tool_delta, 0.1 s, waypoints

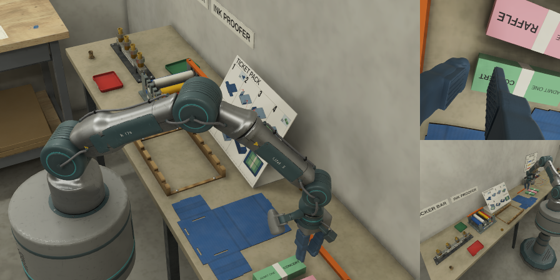R 248 1247 1073, -7 100 -3, -89 -7 -45, 24. Base. Camera 1324, 0 61 79, 100 1 0

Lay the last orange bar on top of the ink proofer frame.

R500500500499501500500 B500489500
